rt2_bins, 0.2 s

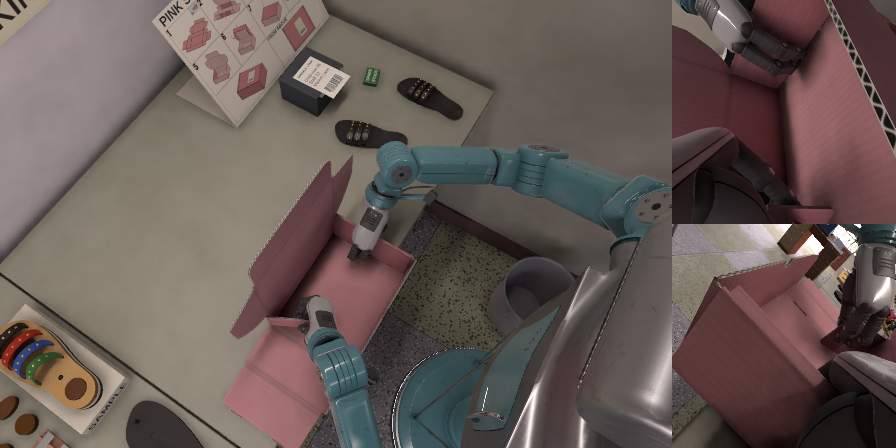R 471 -123 816, 6 -1 -100, -2 100 -1, 13, tips 16 34 123, 21 61 123, 4 62 124. L 488 90 839, 41 21 -89, -51 86 -2, 0, tips 12 -40 123, 20 -51 125, 4 -52 124. Base. Camera 318 219 1818, 22 -32 -92, -85 -53 -1

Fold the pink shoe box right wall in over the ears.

0 129 129 126 109 133 126 255 127 124 130 128 131 129 128 129 129 128 128 128 128 128 128 255 128 128 128 128 128 128 128 128 128 128 128 128
